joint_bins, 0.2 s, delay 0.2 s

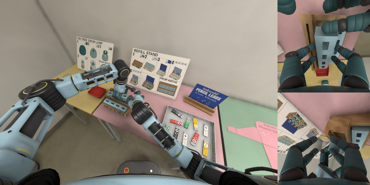R joints 11 2 -48 117 -21 -76 -87, 485 34 120, 79 20 -57, -49 77 -41, 30, tips 19 -23 131, 19 23 131, -19 23 131, -19 -23 131. L joints 78 26 -84 85 73 -97 33, 516 125 101, 3 18 -98, -91 42 5, 43, tips 19 30 131, 19 -29 131, -19 -29 131, -19 29 131. Torso joints 738. Base. Head 1 49. Camera 131 0 585, 65 1 -76, 1 -100 0

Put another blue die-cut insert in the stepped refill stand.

126 131 128 126 128 133 130 69 128 128 128 128 128 128 128 128 128 128 128 128 129 128 129 128 129 126 128 102 128 128 128 128 128 128 128 128 128 128 128 128 128 128 128 128 128 128
